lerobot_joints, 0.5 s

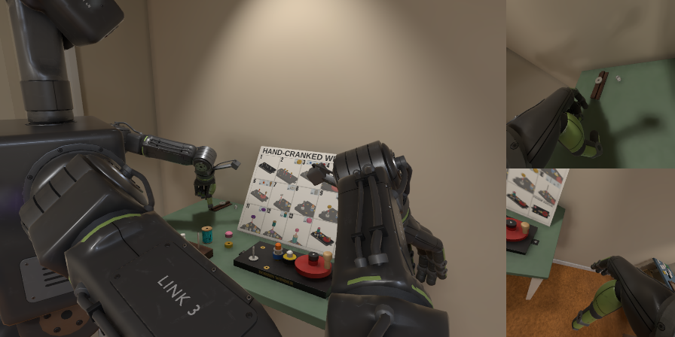R joints 40 76 -29 125 64 -79 42, 433 -331 968, -1 0 -100, 100 1 -1, 96, tips 15 -12 123, 21 106 124, 4 106 125, -13 107 122, -28 104 102. L joints 80 66 -94 105 48 -90 110, 469 423 851, -1 -1 -100, -39 -92 1, 29, tips 16 -16 107, 16 -78 107, 6 -44 74, -10 -40 66, -21 -39 59. Torso joints 380. Base. Camera 17 -589 1264, 52 82 -24, 85 -53 -1
{"right_j1.pos": 40.3, "right_j2.pos": 75.7, "right_j3.pos": -28.7, "right_j4.pos": 125.2, "right_j5.pos": 63.8, "right_j6.pos": -78.7, "right_j7.pos": 41.7, "right_grip.pos": 100, "right_thumb_x.pos": 15.0, "right_thumb_y.pos": -12.1, "right_thumb_z.pos": 123.1, "right_index_x.pos": 21.1, "right_index_y.pos": 105.7, "right_index_z.pos": 124.2, "right_middle_x.pos": 4.0, "right_middle_y.pos": 106.4, "right_middle_z.pos": 125.3, "right_ring_x.pos": -12.5, "right_ring_y.pos": 106.7, "right_ring_z.pos": 121.6, "right_little_x.pos": -28.1, "right_little_y.pos": 104.4, "right_little_z.pos": 102.2, "left_j1.pos": 79.9, "left_j2.pos": 66.3, "left_j3.pos": -94.3, "left_j4.pos": 105.2, "left_j5.pos": 47.9, "left_j6.pos": -90.4, "left_j7.pos": 110.2, "left_grip.pos": 31, "left_thumb_x.pos": 16.3, "left_thumb_y.pos": -16.3, "left_thumb_z.pos": 106.8, "left_index_x.pos": 15.9, "left_index_y.pos": -77.9, "left_index_z.pos": 107.3, "left_middle_x.pos": 6.2, "left_middle_y.pos": -43.7, "left_middle_z.pos": 74.4, "left_ring_x.pos": -9.9, "left_ring_y.pos": -39.9, "left_ring_z.pos": 66.1, "left_little_x.pos": -21.4, "left_little_y.pos": -39.0, "left_little_z.pos": 59.4, "t1.pos": 379.7, "forward.pos": 0.0, "left.pos": 0.0, "turn_left.pos": 0.0}

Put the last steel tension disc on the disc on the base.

{"right_j1.pos": 40.3, "right_j2.pos": 75.8, "right_j3.pos": -28.7, "right_j4.pos": 125.3, "right_j5.pos": 63.8, "right_j6.pos": -78.7, "right_j7.pos": 41.7, "right_grip.pos": 100, "right_thumb_x.pos": 14.9, "right_thumb_y.pos": -12.0, "right_thumb_z.pos": 123.1, "right_index_x.pos": 21.1, "right_index_y.pos": 105.6, "right_index_z.pos": 124.3, "right_middle_x.pos": 3.9, "right_middle_y.pos": 106.3, "right_middle_z.pos": 125.3, "right_ring_x.pos": -12.6, "right_ring_y.pos": 106.7, "right_ring_z.pos": 121.6, "right_little_x.pos": -28.2, "right_little_y.pos": 104.3, "right_little_z.pos": 102.2, "left_j1.pos": 79.3, "left_j2.pos": 54.8, "left_j3.pos": -90.9, "left_j4.pos": 70.8, "left_j5.pos": 50.3, "left_j6.pos": -84.7, "left_j7.pos": 101.5, "left_grip.pos": 31, "left_thumb_x.pos": 16.2, "left_thumb_y.pos": -15.8, "left_thumb_z.pos": 106.4, "left_index_x.pos": 15.7, "left_index_y.pos": -78.7, "left_index_z.pos": 107.3, "left_middle_x.pos": 6.2, "left_middle_y.pos": -43.7, "left_middle_z.pos": 74.3, "left_ring_x.pos": -10.0, "left_ring_y.pos": -40.0, "left_ring_z.pos": 66.3, "left_little_x.pos": -21.1, "left_little_y.pos": -39.1, "left_little_z.pos": 59.4, "t1.pos": 379.7, "forward.pos": 0.1, "left.pos": -0.1, "turn_left.pos": 0.0}
